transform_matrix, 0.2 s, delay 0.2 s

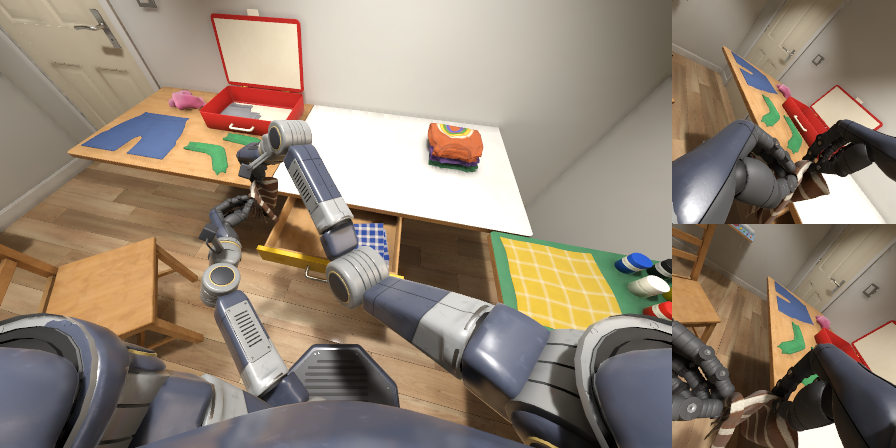R 577 229 907, 11 17 -98, 54 81 21, 0, tips 14 37 124, 22 50 126, 8 53 126, -13 47 122, -27 49 109. L 497 238 902, 88 -43 -18, -44 -90 0, 3, tips 15 -37 124, 21 -54 125, 4 -55 125, -13 -49 122, -28 -51 110. Base. Head 0 54. Camera 106 1 1351, 58 0 -81, 0 -100 0
right matrix: -0.833 0.542 0.112 0.577 0.554 0.814 0.173 0.229 0.003 0.206 -0.978 0.907; gripper: 0.000; thumb: 0.014 0.037 0.124; index: 0.022 0.050 0.126; middle: 0.008 0.053 0.126; ring: -0.013 0.047 0.122; little: -0.027 0.049 0.109
left matrix: 0.162 -0.441 0.883 0.497 -0.080 -0.897 -0.434 0.238 0.984 -0.001 -0.180 0.902; gripper: 0.003; thumb: 0.015 -0.037 0.124; index: 0.021 -0.054 0.125; middle: 0.004 -0.055 0.125; ring: -0.013 -0.049 0.122; little: -0.028 -0.051 0.110
base: 0.000 0.000 0.000
head: 0.001 0.950

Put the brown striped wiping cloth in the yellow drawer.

right matrix: -0.833 0.542 0.112 0.577 0.554 0.815 0.173 0.229 0.003 0.206 -0.979 0.907; thumb: 0.020 0.075 0.104; index: 0.018 0.028 0.114; middle: 0.005 0.040 0.119; ring: -0.012 0.047 0.121
left matrix: 0.161 -0.442 0.882 0.494 -0.081 -0.897 -0.435 0.238 0.984 -0.001 -0.180 0.904; gripper: 0.011; thumb: 0.015 -0.034 0.125; index: 0.021 -0.060 0.125; middle: 0.004 -0.060 0.125; ring: -0.013 -0.060 0.122; little: -0.027 -0.061 0.109
head: 0.003 0.950
